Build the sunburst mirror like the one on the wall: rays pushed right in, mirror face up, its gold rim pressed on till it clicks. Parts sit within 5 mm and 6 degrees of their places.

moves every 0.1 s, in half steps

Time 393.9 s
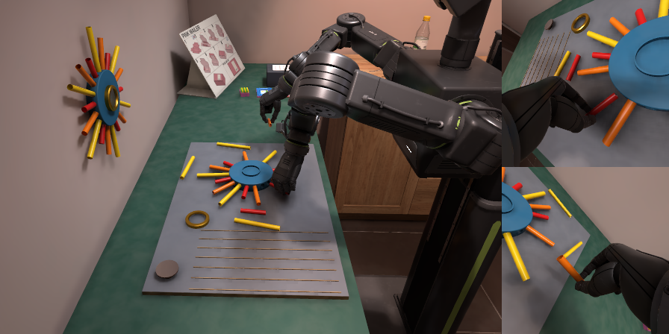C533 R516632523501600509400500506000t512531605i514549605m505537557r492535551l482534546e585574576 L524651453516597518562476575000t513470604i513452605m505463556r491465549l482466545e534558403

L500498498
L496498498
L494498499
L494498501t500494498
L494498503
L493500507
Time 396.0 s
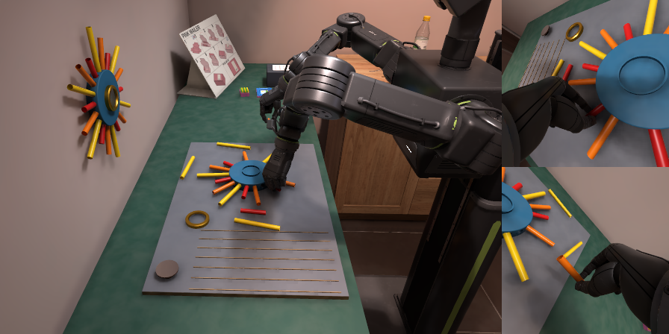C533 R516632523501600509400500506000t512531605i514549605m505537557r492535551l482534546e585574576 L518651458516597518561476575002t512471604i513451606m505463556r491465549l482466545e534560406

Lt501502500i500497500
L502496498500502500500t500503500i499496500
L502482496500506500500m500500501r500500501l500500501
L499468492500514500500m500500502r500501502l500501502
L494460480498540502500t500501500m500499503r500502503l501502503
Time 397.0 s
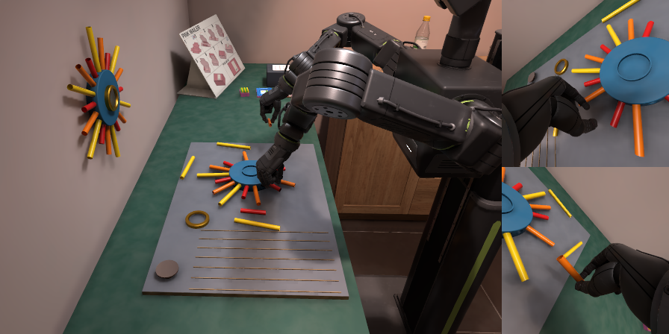C533 R516632523501600509400500506000t512531605i514549605m505537557r492535551l482534546e584574576 L515643449519598505595481523010t512476604i513445605m505462560r491467554l482468549e536553389

R502486498 L483490447501620512500r500499501e525516373
R503474494502504500500t501506498i500496499 L485494447503620512500m500501501l500500501e530536365
R509470469507524493500 L485496445505620512500r500499501e536552364
R517476438511544483500e392420435 L485500443505618510500r500500501e539558376
R522500414514562475500e351374383 L483502443507616509500m500501501e541558394
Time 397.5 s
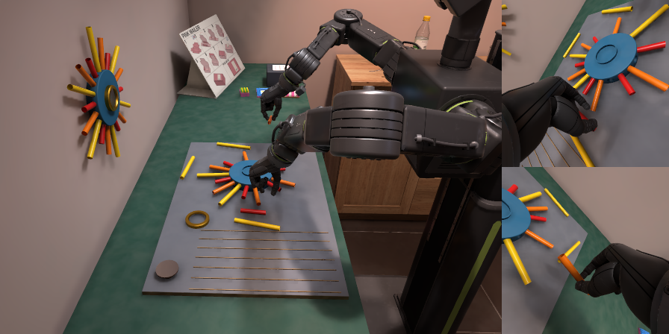C533 R517628519506599511401504516000t513532605i513550605m505536557r492535551l482534546e578569573 L511642439511599493582487444010t512476604i513444605m506463562r492466555l482468550e542560363

R526526405517574470500e339362338 L481504443509612509500e537560414
R528548407517580470500e349388315 L481506447511610507500e532584427
R528562411513580471500i501495498e371430311 L481506449513610507500e525600442
R527576417509572471500t500506498i501494498r500500499e394466323 L484510451512610505500
R524586428506562475500e416496345 L486516451514608503500
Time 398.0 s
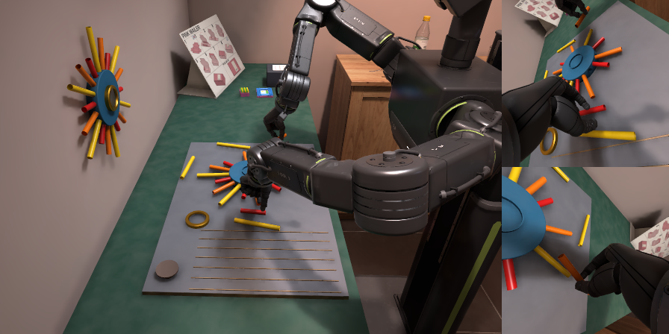C533 R523638500533594510425519564000t513532605i513550605m505537557r492535551l482534546e549549539 L507643428502600494520494402010t512476604i513444605m506464562r492466555l482468550e548576349

R518582448502546482500t500507498m500501499e438518387 L489520461512592501500
R511566469e460528433 L494524474510568499500
R507544487e477524468 L497522486506542499500
R504524496498504498500
R502508500t501505498i501496499
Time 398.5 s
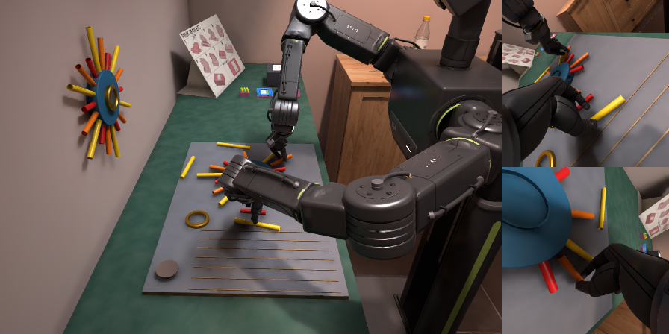C533 R525650493542591503442524578000t512532605i513550605m505537556r492535550l482534545e541552524 L505648422501600500475500403010t512476604i513444605m506464562r492466555l482468550e547585350

Rm500499501
hold
Rt500505499i500495499r500500501
hold
hold
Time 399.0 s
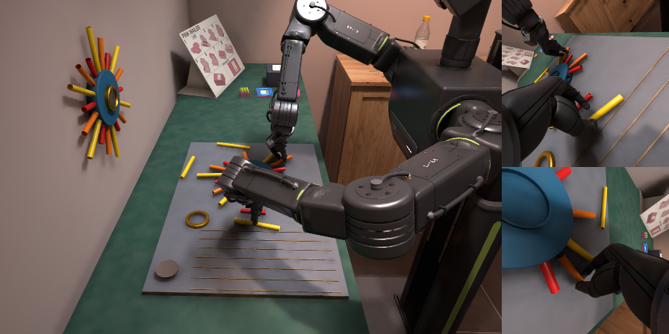C533 R525651493542591503442525578000t512532605i513550605m505537557r492535551l482534545e541552524 L505648422500600500474500403010t512476604i513444605m506464562r492466555l482468550e547585350

R502500502 L502498502
R502500504 L502498504
hold
hold
hold
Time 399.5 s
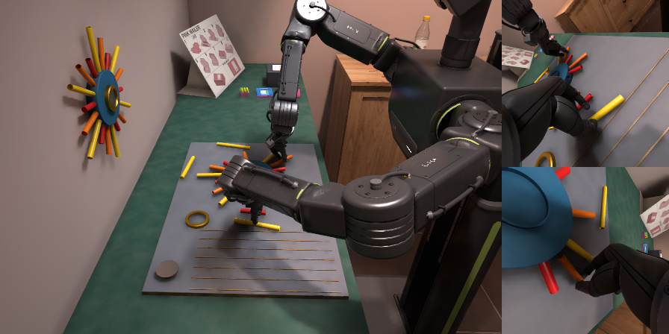C533 R525651493542591503442525578000t512532605i513550606m505537557r492535551l482534546e541552525 L505648422500600500474500403010t512476604i513444605m506464562r492466555l482468550e547585351

hold
R500498498 L504508502500500502500
R496498496 L504518502
R493498495 L504524502
R491498493 L502524500t500498500i500503500
R491498493 L502520500t500496500i500505500
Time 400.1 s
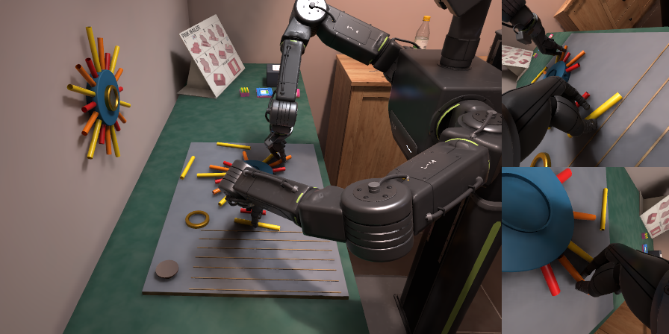C533 R524651492542591503442525578000t512532605i513550606m505537557r492535551l482534546e541553524 L505651423500600500474500403009t512476604i513445605m506464562r492466555l482468550e547587351

R491498491 L502514500i500505500
R491500491 Lt500496500i500506500
R493500493 Lt501496500i501506500
R496500496 Lt500496500i501506500
Lt501498499i501504498
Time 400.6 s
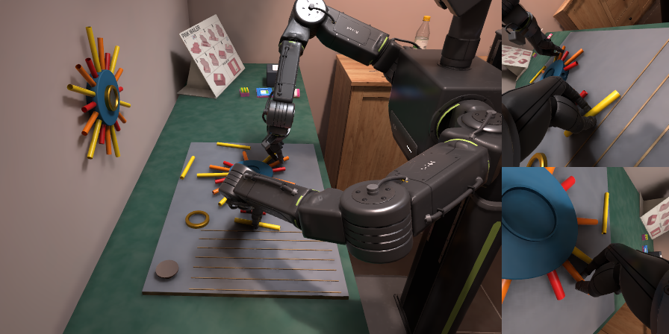C533 R522651491542591503442525578000t512532605i513550606m505537557r492535551l482534546e540553523 L505653423500600500474500403002t513472605i513450607m506464562r492466555l482468550e547588351

Lt500495498i501508497m500500498r500499498l501499498
Li501507497m500500497r500500497
Lt500493498i501507498
Li501507498m500500497r500500498l500500498
R498498498 Lm500500497r500500498l500500498
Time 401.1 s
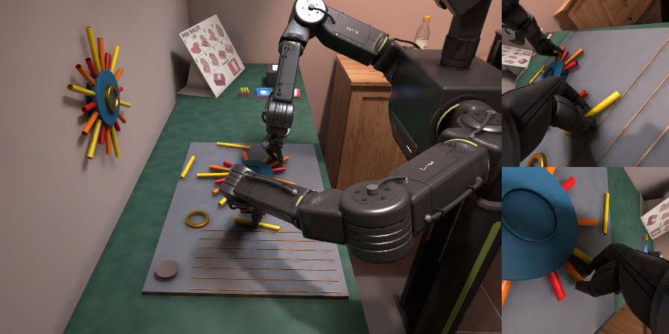C533 R522651491542591503442525578000t512532605i513550606m505537557r492535551l482534546e540554523 L505653423500600500474500403000t512471604i513452605m506464559r492466553l482467548e547588351

R491498493 L502500500t501494499r500500498
R487500489
R483500487 Lm500499498r500499498l500499499
R485500487t500503499i500497499 L502492500500498500500
R489498491t501500500i500499500 L502478502500496500500
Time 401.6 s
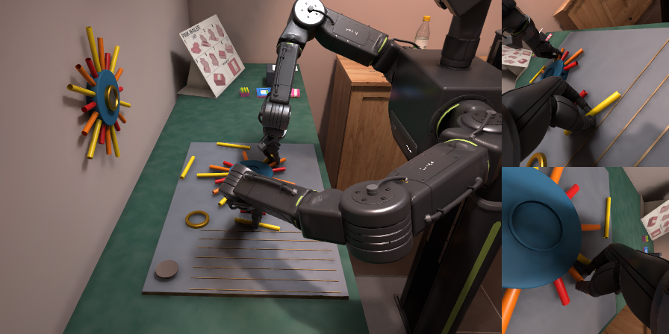C533 R519651489542591503442525578000t512532605i513550606m505537557r492535551l482534546e539555521 L505653422500600500474500403000t512471604i513453605m506463556r492466550l482466546e547588351

R495498494500500502500t500499500i500501500 L505464508500480500500
Rt500498500i500502500 L510450517500454500500
Rt500498500i500502500 L514450525500428500500
Rt500497500i499503500 L519458530500410500500e522438476
R500490502500498500500t500494500i499504500m500500502r500500501l500500501 L521470534500400502500e513426491
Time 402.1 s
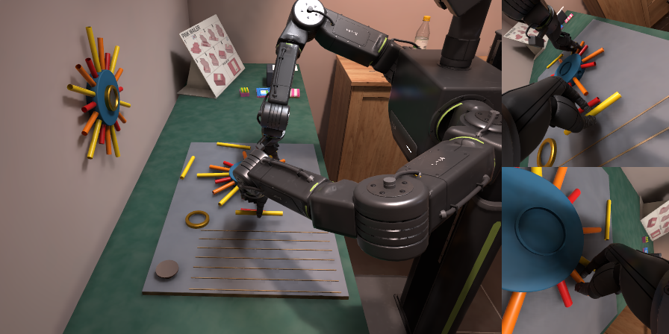C533 R518651488542591503442524578003t512529605i513553606m505537557r492535551l482534546e539555520 L506645425500600498508498400000t512471605i513453605m506463556r492465550l482466545e550581347

R496476502t501496500i500501500r500500502 L523478536502396500500e506448499
R472464500502490502500l500500501e507480493 L523482538504394500500e499480508
R436454498507478505500m500500502r500500502l500500501e506476475 L522486540504394502500
R395456493509464509500t500498500i500501500l500500501e499486462 L518488541504392504500
R365466492509454511500m500500502l500500501e490504457 L515492539505390506500
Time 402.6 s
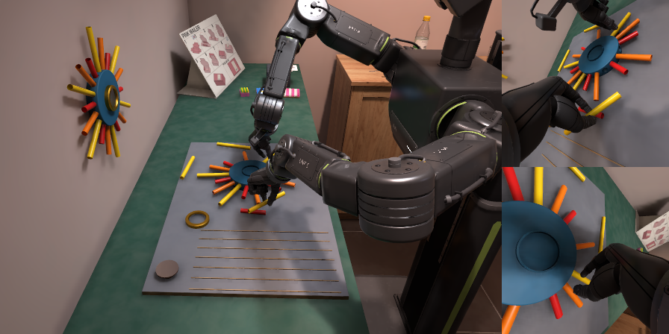C533 R510644488539592509434521572008t513525605i513554606m505536560r492535553l482534547e540551517 L511642432502600497572497431000t512471605i513453605m506463556r492465550l482466545e549576348

R349478491509448513500m500500502r500500501l500500501 L513494539505390506500e444520575
R341488492510444517500l500500501e475550472 L515496539502390504500e435488600
R337496492510442519500m500500502r500499501l500500501e471574487 L517502539502392502500t501493498e435454630
R337502494508442519500r500499501l501499502e469592495 L519508538500392502500e442416660
R343512496508444519500r500499501e472606496 L519516534498394502500e458398680
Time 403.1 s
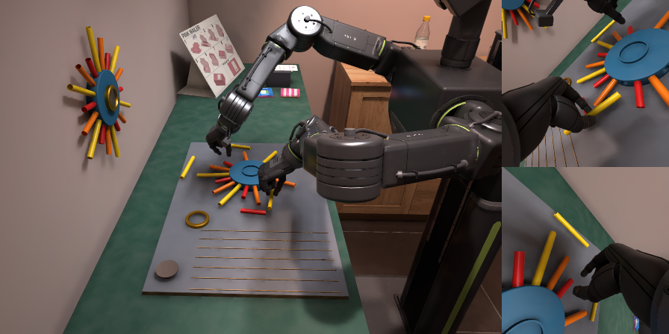C533 R477642486523593527410510543010t512523605i513555606m505536562r492534555l482533549e535561512 L514643440502600501600498499000t512471604i513453605m506463556r492465550l482466545e537572369

R351520497506448520500e477614492 L517526531496398502500e474408687
R378528501504456518500e483610487 L512534523496416502500e490434663
R416534503503470514500e491592489 L509538513496442502500e499464621
R454530502503482510500e495566492 L505532506498468502500e503482576
R480520502 L504520502
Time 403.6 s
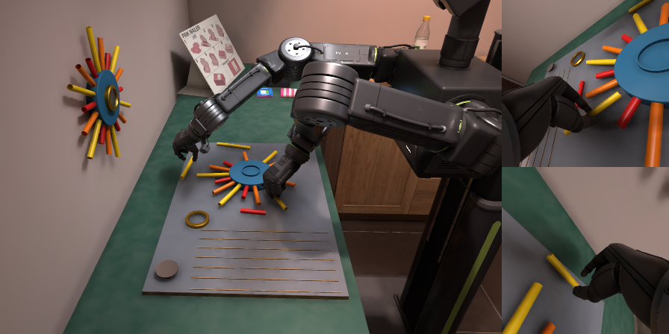C533 R453647486506594534401501517010t512523605i513555606m505536563r492534555l482533550e532580510 L517649445500600500587500549000t512471604i513453605m506463556r492465550l482466545e534559398

L502508500500494500500
hold
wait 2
L502500500
hold
R502498498
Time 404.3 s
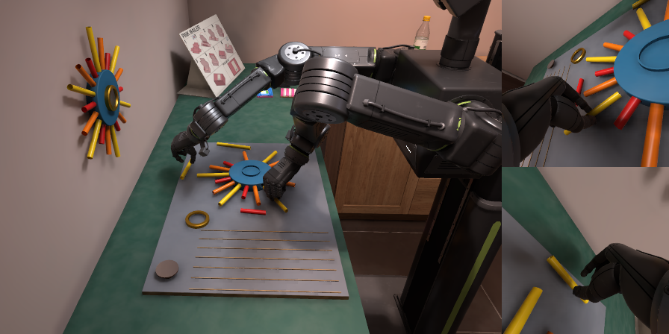C533 R452648486504594534401499515010t512523605i513555606m505536563r492534555l482533550e532582510 L517651445500600500586500551000t512471604i513453605m506463556r492465550l482466545e534559400

R504498498 L502500498
hold
hold
hold
R502508500498500498500 L500498502e501496506
R502516502 L499498506t502493498i501505499e503490514
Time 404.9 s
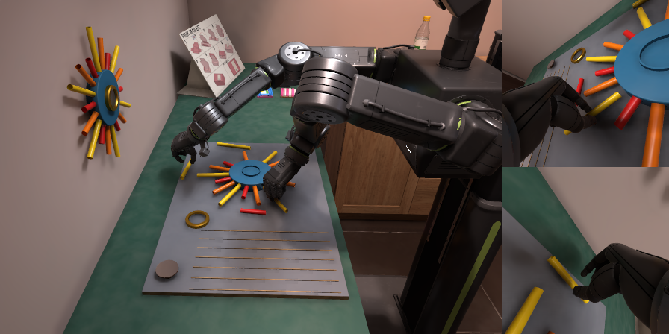C533 R452648485505594534401499515010t512523605i513555606m505536563r492534555l482533550e532582510 L517651445500600500586500551000t512471604i513453605m506463556r492465550l482466545e534559400

R502524500 L495498510e506486524
R504524500t500505500i500496500 L493498515e506488524
R504520500t500507500i500494500 L493498515e504494520
R504512500i500493500 L495498514
R502506500t500507499i500493499
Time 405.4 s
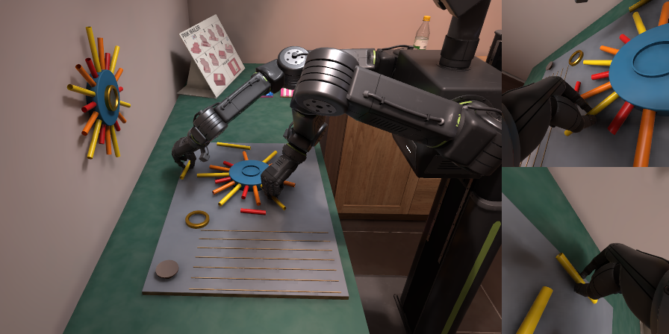C533 R452653485505594533401500515003t512528605i513551606m505536563r492534555l482533550e532585509 L515651448500600500586500551000t513470604i514452606m506463556r492465550l482466545e535557404

Rt501503499i501497499
Rt501507497i501493497m500500498r500500499l500500499
Ri501492497m500500497r500500497l500500498 L500500500
Rt501507498
Rm500500497l500500498
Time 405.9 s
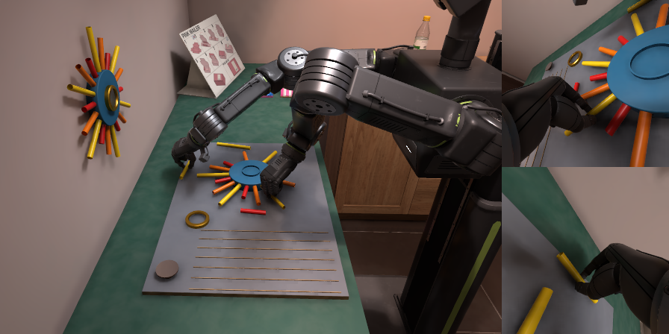C533 R452653486505594533401500515000t513530604i513549605m505537560r492534553l482533548e532585509 L515651448500600500586500551000t513470604i514452606m506463556r492465550l482466545e535557405

R504500500m500500497r500500498l501500498 L500498502
Rr500500498 L495498508
R504498500 L491498515
Rm500500498r500501498l500501499 L490498519
L492498519t500497499i500503499
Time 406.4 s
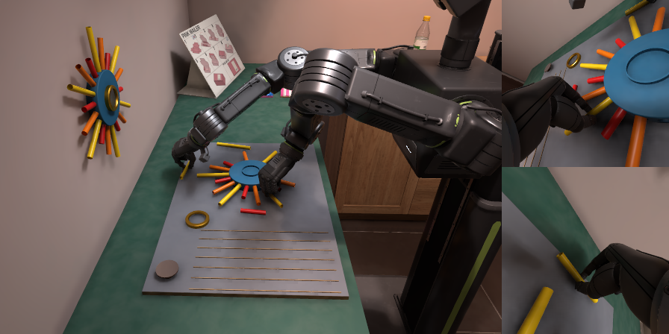C533 R452653485505594533401500515000t513531604i513549605m505537557r492534551l483533546e532585509 L513651450501600500586500551000t513470604i514452606m506463556r492465550l482466545e535558406

L495500512t501500500i500499500
Lt500501500
L500498502t500502500i500498500
R504490500t500504499i501495499 Lt500502500i500498500
R504476500 Lt501503500i500497500
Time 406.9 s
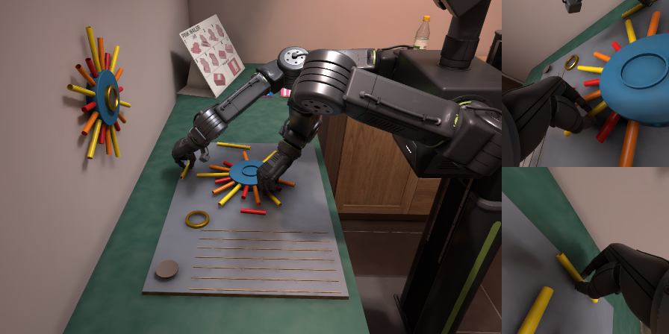C533 R452653485505594533401500515000t513531604i513548605m505537556r492535550l482534545e532585509 L513651452500600500586500551004t513473605i514450606m506463556r492465550l482466545e534558407

R518454498500508498500m500500501r500500501 L502490498t500504500i499495500m500500502r500500502l500500501
R544430494500522496500 L501478494t500502500i499496499m500499503r500501504l500501502
R577422487499538492500e505434512 L498462472500504500500i499498499l500501503
R611428480497556490500e508416501 L493448438500510502500m500500502r500501504l500501503
R634446476495568488500e514394479 L487442403500518500500t499502500i500498500m500500502r500500502l501501502
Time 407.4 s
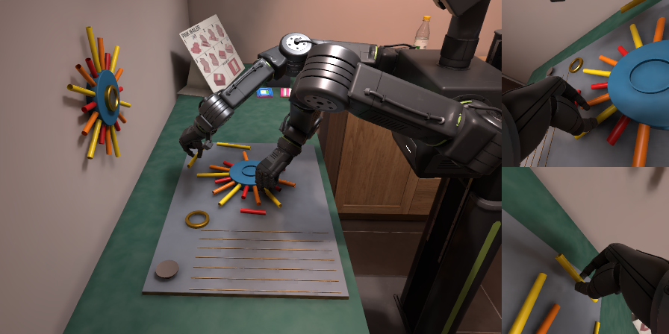C533 R462641484513594530405503532000t513530605i514548606m505537557r492535551l482534546e532574512 L512646448500600500587500550009t513475605i513446605m506462559r492466554l482467548e536554402

R651464477495578486500e520384456 L485442375500522500500l500500501
R657478480495582486500t501506498e527386447 L483448357500526500500i500498500m499500502r500500501l501500501
R661488484493584487500i501494498e530402451 L483452351500528500500t500501500l500500501e561480322
R661496484493586487500t501507498m500500499r499500499e529422467 L483458349500528500500e573514303
R663502484491586489500e525444486 L483460351500528500500m500501501e590556289
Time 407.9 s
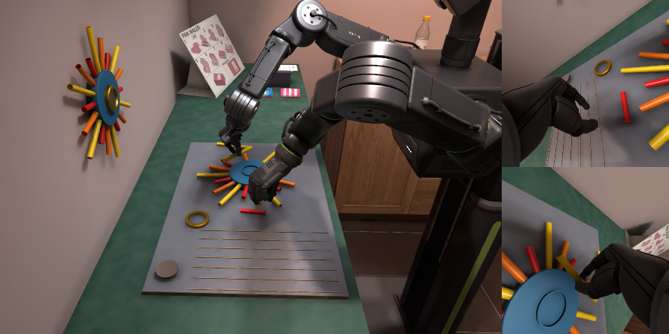C533 R494637479532594512436513575000t513530604i514548606m505537557r492535551l482534546e538553505 L508635421500600500594500533012t513477605i513444605m505462561r492467555l482467550e546546369

R661512484489584489500e519462506 L483464349500528500500e608588294
R661520484489584491500e514476521 L480466347500528502500e626612312
R653536484489578493500e506490524 L480466343500528502500m500501501e637620341
R639552486490570495500e498506520 L480468341498526502500e638614377
R609560488492554495500e491520511 L480470343498526502500e629594412
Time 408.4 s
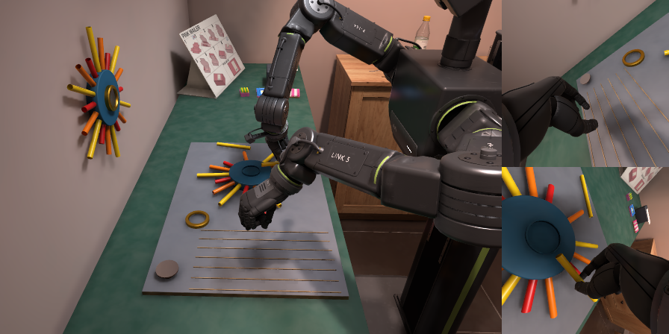C533 R524642474535592485485522596000t513530604i514548605m505537556r491535550l482534545e541547508 L504628390500600501599500514011t513477605i513444605m505464563r492467556l482467550e571567333

R570558494494536497500 L483474351498526500500
R536546499 L485480373498522500500
L490486407498518502500
Rt501505499i500496499 L495492440
hold
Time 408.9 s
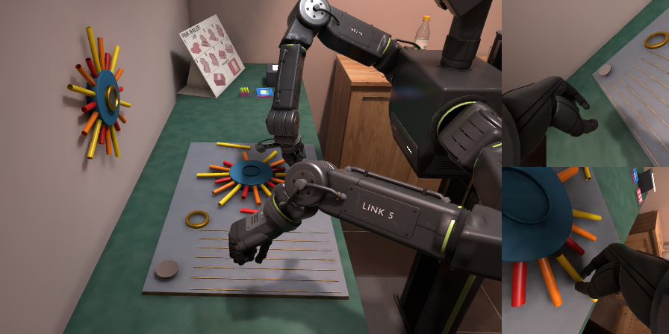C533 R533650473533591477501524597000t513530605i514548606m505537556r491535550l482534545e539551508 L500625366500600501600500500011t513477605i513444605m505464563r492467556l482467550e588577324

Rm500500501 L501496488498502500500
Rr500500501
hold
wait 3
L502498504
R502500504 L503498506
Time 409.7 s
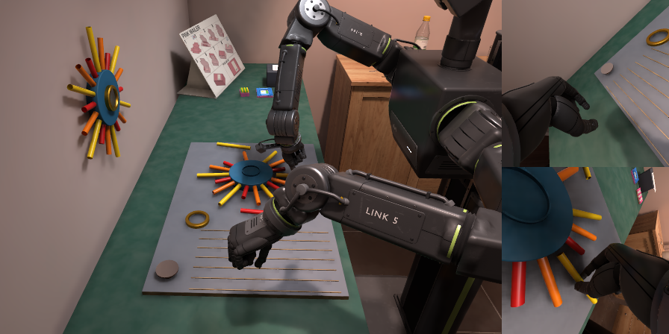C533 R533651473534591477501524597000t513530605i513549606m505537557r491534551l482534546e539551508 L500624364500600500600500499011t513477605i513444605m505464563r492467556l482467550e588577324

hold
hold
hold
hold
R498498502
R492498503
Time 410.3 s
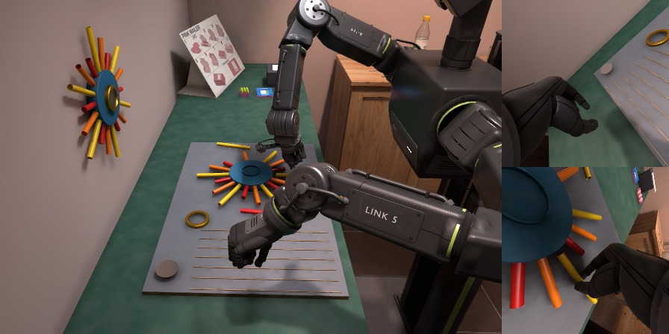C533 R533651473534591477501524597000t513530605i513549606m505537557r491534551l482534546e539551508 L500624364500600500600500499011t513477605i513444605m505464563r492467556l482467550e588577324

R486498503
R484500503
R482500504500498500500t500504498i501495498
R484500503500496500500
hold
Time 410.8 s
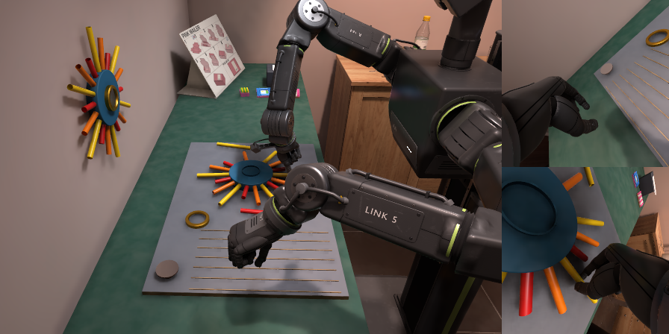C533 R529651474534591477500524597000t513530604i514548605m505537557r491534551l482534546e538552509 L500624364500600500600500499011t513477605i513444605m505464563r492467556l482467550e588577324

R494498503
hold
hold
hold
R496500502
R488500503
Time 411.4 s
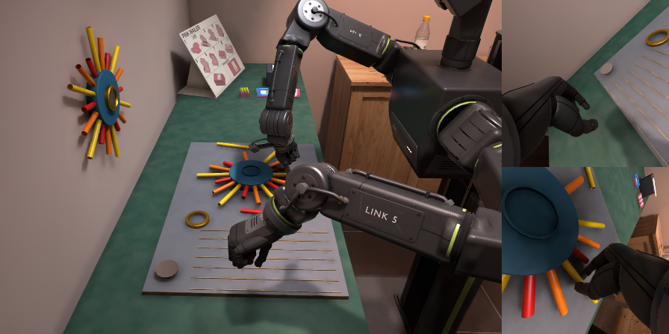C533 R528651474534591477499524597000t513530604i514548605m505537557r491534551l482534546e538552509 L500624364500600500600500499011t513477605i513444605m505464563r492467556l482467550e588577324

R482500502
R480500502t500504499i501497499
R486500501t500501500i500499500
R492498501t500499500i500501500
Rt500499500
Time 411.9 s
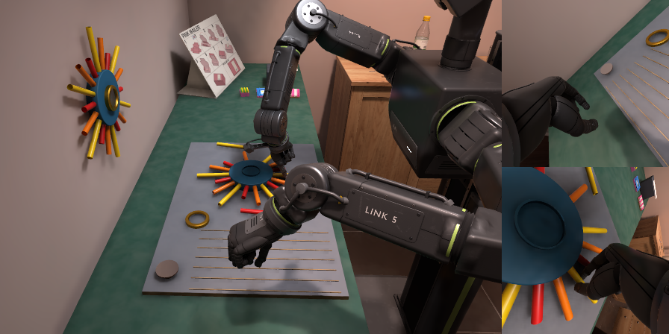C533 R525651474534591477499524597002t513528605i514549605m505537557r491534551l482534546e538553508 L500624364500600500600500499011t513477605i513444605m505464563r492467556l482467550e588577324

Rt500498500i500502500
R500498502t500497500i499503500
R500496502
R500484500500496500500i499503500m500500502r500500502l500500501
R497470494502486502500
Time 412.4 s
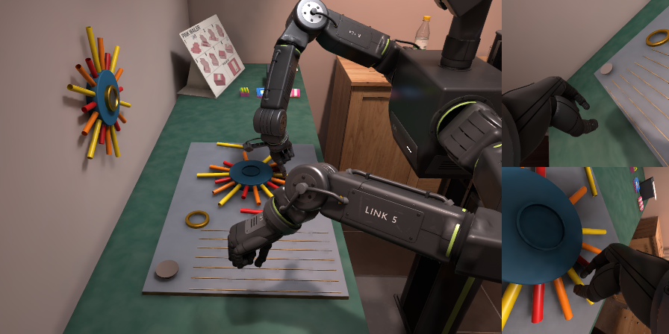C533 R524649473534591478498524597007t513525605i513552605m505537558r491534552l482534546e538553509 L500624364500600500600500499011t513477605i513444605m505464563r492467556l482467550e588577324

R490462483503460506500m500501503l500500501
R481460468503432510500t500498500i500502500m500500502r500500502l500500501e512470457
R472466454503410512500i500502500m500500502l500500501e513470445
R469474448503396516500r500500502l500500501e515472444
R467482445501388516500m500500502l500500501e511484461
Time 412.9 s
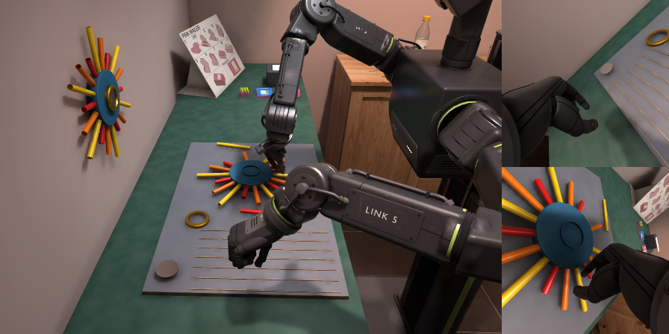C533 R520643466534594498447520583010t512524604i513555605m506537561r491534554l482534548e540547501 L500624364500600500600500499011t513477605i513444605m505464563r492467556l482467550e588577324

R469488445499386516500l500500501e503496488
R469492445495384516500r500499501l500500501e497506510
R469494446491384517500e489520535
R469496446489384515500l501500501e479542562
R469498447487384513500e472568587
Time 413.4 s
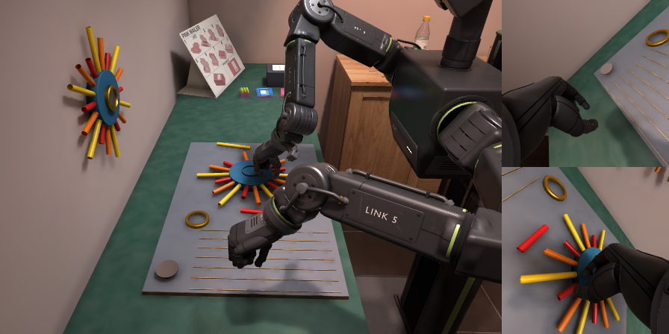C533 R512642455517597516402514517010t512524604i513555605m506537562r492533555l482533549e540549503 L500624364500600500600500499011t513477605i513444605m505464563r492467556l482467550e588577324

R469500448485386511500e471592603
R468500451483386510500l500499501e482582596
R466502455480386506500e493564579
R466504455480386504500e499542556
R468508455480386500500e499530534
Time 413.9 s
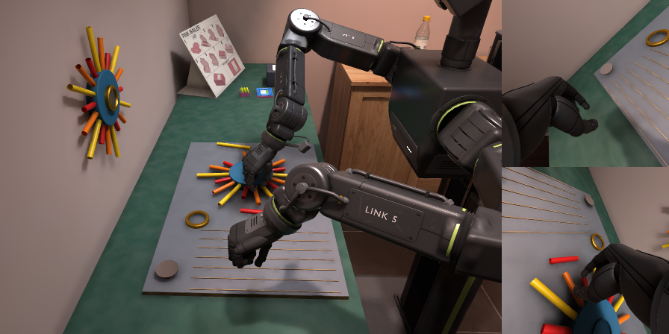C533 R505642445502599513420509440010t512524604i513555605m506537562r492533556l482533550e536562519 L500624365500600500600500499011t513477605i513444605m505464563r492467556l482467550e588577324

R468510455482388498500
R466512457480394498500
R464514457480402498500
R469520467482422498500
R480524478486444497500
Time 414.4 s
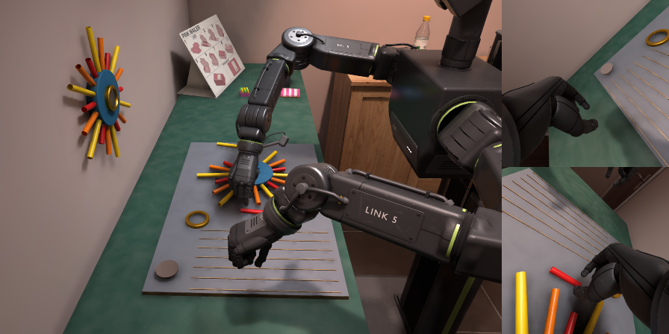C533 R499646436499600503476502403010t512524604i513555605m506537562r492533556l482533550e534574521 L500624364500600500600500499011t513477605i513444605m505464563r492467556l482467550e588577324

R491520489492466497500
hold
hold
hold
hold
R502500502
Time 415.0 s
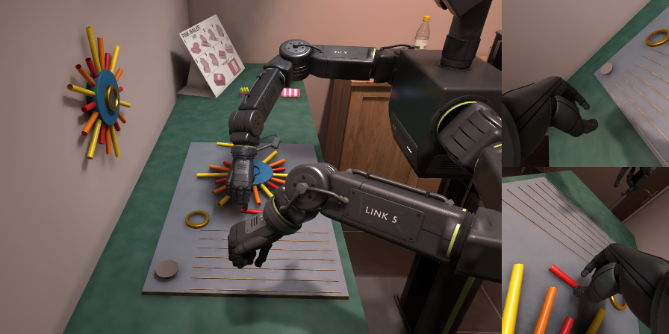C533 R498648435500600500487500401010t512524604i513555605m506537562r492533556l482533550e533583520 L500624364500600500600500499011t513477605i513444605m505464563r492467556l482467550e588577324

R502504502
R500512502
R500520502498502502500
R500524502
R500522502t500504500i500495500
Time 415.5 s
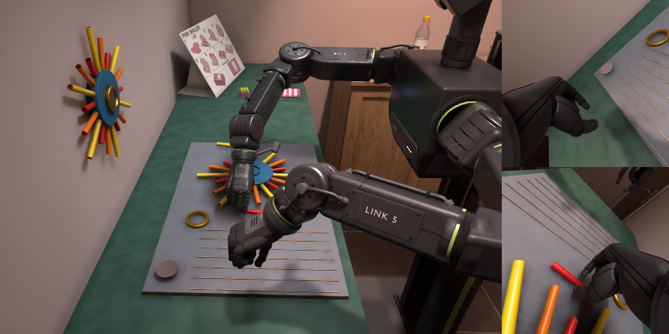C533 R498651435500600499486499401010t512524604i513555605m506537562r492533556l482533550e533584520 L500624364500600500600500499011t513477605i513444605m505464563r492467556l482467550e588577324

R500518502500500500500t500505500
R502512502t500505500i500494500
Rt500505500i501494500
Rt500505500i501494500
Rt501503499i501496499
